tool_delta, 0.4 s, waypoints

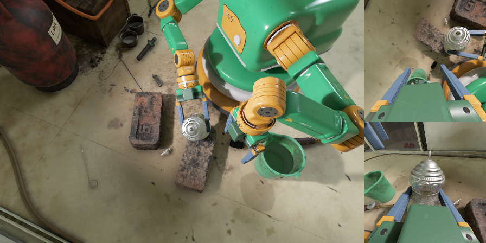R 47 650 274, 17 50 -85, -96 27 -3, 66. L 142 537 188, 0 100 0, -38 0 92, 80. Camera 799, 0 91 42, 100 0 0

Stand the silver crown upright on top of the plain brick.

R506495532506529478494 L500500500500500500500
